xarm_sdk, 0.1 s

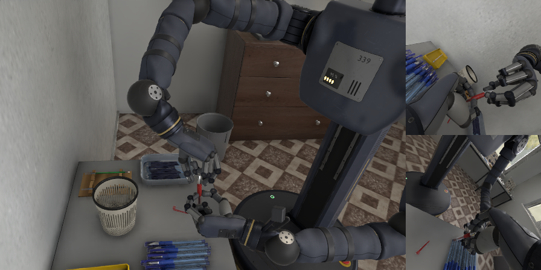R 516 -52 798, 4 20 -98, -78 62 10, 17, tips 15 31 124, 24 63 125, 7 63 125, -10 40 66, -21 39 60. L 518 -48 755, -12 -99 7, -99 13 8, 0, tips 18 -35 106, 19 -55 108, 6 -44 64, -10 -42 58, -21 -41 52. Camera 827 316 1263, -52 -63 -58, -81 58 10
right.set_servo_cartesian([515.9, -51.9, 798.3, 174.3, 10.3, -129.2])
right.set_gripper_position(151)
right.move_thumb(15.5, 30.7, 124.4)
right.move_index(23.6, 62.5, 125.1)
right.move_middle(6.6, 63.1, 125.2)
right.move_ring(-9.6, 39.9, 66.2)
right.move_little(-21.4, 39.0, 59.9)
left.set_servo_cartesian([517.8, -48.0, 755.1, 46.7, -83.9, 36.3])
left.set_gripper_position(0)
left.move_thumb(17.7, -34.6, 106.3)
left.move_index(19.0, -54.8, 108.2)
left.move_middle(6.4, -44.2, 64.4)
left.move_ring(-10.0, -42.0, 57.6)
left.move_little(-21.3, -40.8, 52.2)

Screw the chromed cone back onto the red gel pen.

right.set_servo_cartesian([516.3, -48.8, 799.1, 178.2, 11.5, -107.4])
right.set_gripper_position(155)
right.move_thumb(15.4, 30.7, 124.4)
right.move_index(24.1, 62.9, 125.1)
right.move_middle(6.6, 63.0, 125.2)
right.move_ring(-9.7, 40.7, 65.5)
right.move_little(-21.3, 38.9, 59.9)
left.set_servo_cartesian([517.7, -47.5, 755.5, 46.1, -83.9, 36.8])
left.set_gripper_position(4)
left.move_thumb(18.6, -38.7, 105.2)
left.move_index(19.7, -50.9, 106.1)
left.move_middle(6.4, -44.1, 64.7)
left.move_ring(-10.1, -42.1, 57.5)
left.move_little(-21.7, -40.9, 52.4)
